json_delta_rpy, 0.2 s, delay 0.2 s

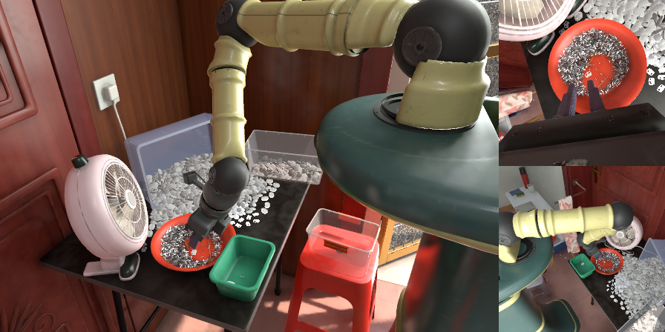R 471 17 75, 44 -5 -90, -11 -99 0, 22. Camera 118 552 640, 32 -80 -51, -93 -36 -3

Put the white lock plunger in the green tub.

{"arm": {"position": {"x": 6.8, "y": -3.6, "z": -18.5}, "rotation": {"roll": 0.1, "pitch": 0.3, "yaw": -0.1}}}
